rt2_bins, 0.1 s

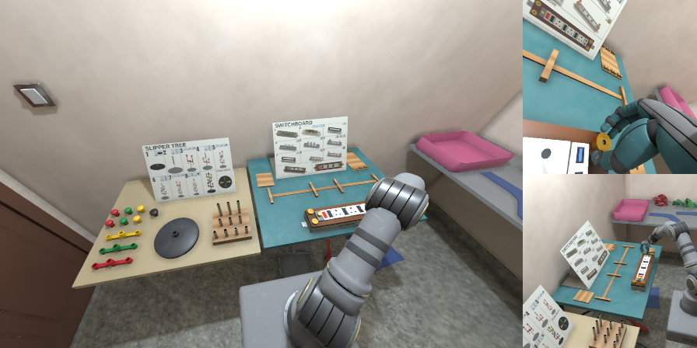R 407 -455 66, -1 0 -100, 82 -58 0, 26, tips 12 20 104, 21 58 105, 5 59 106. Base. Head -10 44. Camera 20 143 695, 71 -12 -69, -17 -98 0

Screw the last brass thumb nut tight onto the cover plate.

0 128 128 128 128 128 130 170 128 128 128 127 128 128 128 128 128 128 128 128 128 128
